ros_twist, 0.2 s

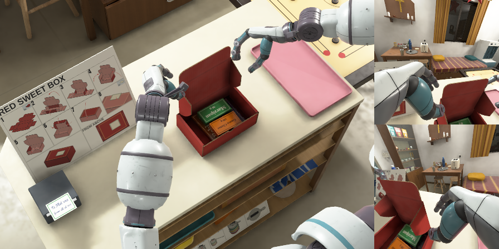R 779 -117 174, -11 62 -78, 98 18 0, 48, tips 21 23 153, 30 92 155, 6 92 155. L 775 168 263, 8 -60 -79, -100 -4 -6, 51, tips 21 -21 153, 30 -92 154, 6 -92 154. Base. Camera -32 662 1627, 42 -29 -86, -55 -84 1

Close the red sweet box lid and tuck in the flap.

right_twist: {linear: {x: 0.007, y: -0.019, z: -0.077}, angular: {x: -0.38, y: -0.12, z: 0.56}}
right_gripper: {position: 0.048}
right_thumb: {thumb_x: 0.000, thumb_y: 0.000, thumb_z: 0.000}
right_index: {index_x: 0.000, index_y: 0.000, index_z: 0.000}
right_middle: {middle_x: 0.000, middle_y: 0.000, middle_z: 0.000}
left_twist: {linear: {x: 0.014, y: -0.103, z: 0.141}, angular: {x: 0.59, y: -0.23, z: 0.01}}
left_gripper: {position: 0.045}
left_thumb: {thumb_x: 0.000, thumb_y: -0.016, thumb_z: 0.000}
left_index: {index_x: 0.002, index_y: 0.020, index_z: 0.002}
left_middle: {middle_x: 0.002, middle_y: 0.020, middle_z: -0.001}
cmd_vel: {linear: {x: 0.000, y: 0.000}, angular: {z: 0.00}}
